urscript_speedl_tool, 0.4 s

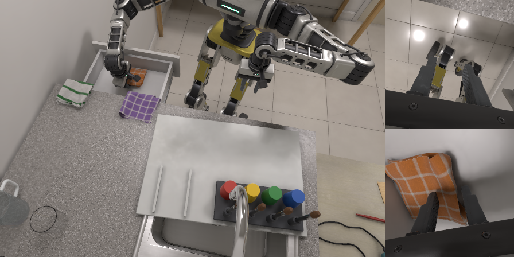R -278 964 743, 6 96 29, -19 29 -94, 35. L 231 745 557, 0 100 0, -98 0 20, 39. Base. Camera 1011, 3 89 46, 100 -3 0

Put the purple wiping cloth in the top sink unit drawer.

speedl(in_tool([0.020, 0.010, -0.080, -0.23, 0.01, 0.00]), a=5) # right
rq_move(156) # right
speedl(in_tool([0.000, 0.000, 0.000, 0.00, 0.00, 0.00]), a=5) # left
rq_move(164) # left
set_base([0.000, 0.000, 0.000])
